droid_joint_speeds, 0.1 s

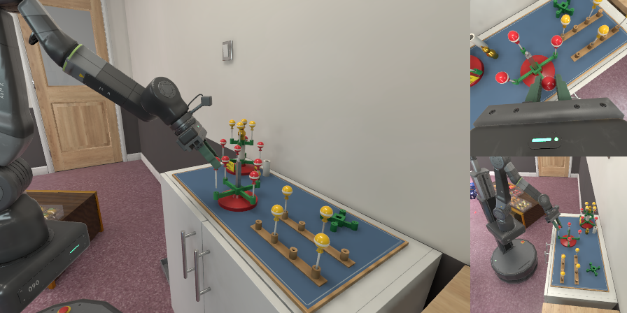R joints -29 21 106 -41 21 56, 563 161 152, 62 7 -78, 13 -99 2, 25. Torso joints 351. Base. Camera 679 -455 378, -10 94 -32, 99 11 2

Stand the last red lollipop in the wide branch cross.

[0.00, 0.03, -0.03, 0.23, 0.02, -0.20, 0.80, 0.000, 0.000, 0.000, 0.00]
